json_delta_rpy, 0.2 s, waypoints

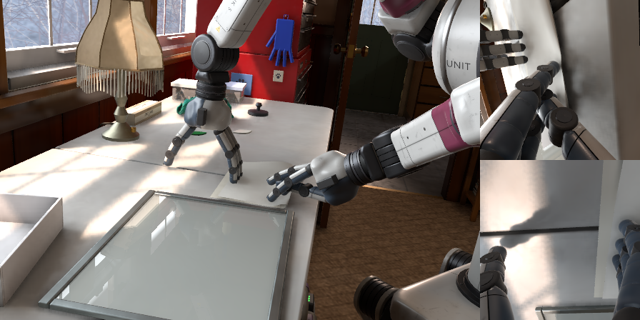R 536 -425 759, 3 -3 -100, -71 71 -5, 126, tips 0 -75 145, 23 74 147, 0 74 146, -23 74 146. L 453 -241 751, 31 -75 -58, -22 54 -81, 0, tips 0 -28 139, 23 -10 156, 0 -38 157, -23 -9 155. Camera 987 383 1080, -53 -79 -31, -84 53 9

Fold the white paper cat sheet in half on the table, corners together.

{"right": {"position": {"x": 1.5, "y": -1.0, "z": -1.0}, "rotation": {"roll": -0.2, "pitch": 0.0, "yaw": -0.1}, "thumb": {"thumb_x": 0.0, "thumb_y": 0.1, "thumb_z": 0.1}, "index": {"index_x": 0.0, "index_y": -1.6, "index_z": 0.6}, "middle": {"middle_x": 0.0, "middle_y": -0.7, "middle_z": 0.3}, "ring": {"ring_x": 0.0, "ring_y": -0.2, "ring_z": 1.1}}, "left": {"position": {"x": 0.5, "y": -0.2, "z": 0.6}, "rotation": {"roll": 0.2, "pitch": 0.1, "yaw": -0.2}, "thumb": {"thumb_x": 0.0, "thumb_y": -9.9, "thumb_z": -7.9}, "index": {"index_x": 0.0, "index_y": 0.0, "index_z": -0.2}, "middle": {"middle_x": 0.0, "middle_y": 28.1, "middle_z": -1.0}, "ring": {"ring_x": 0.0, "ring_y": -0.1, "ring_z": -0.2}}}
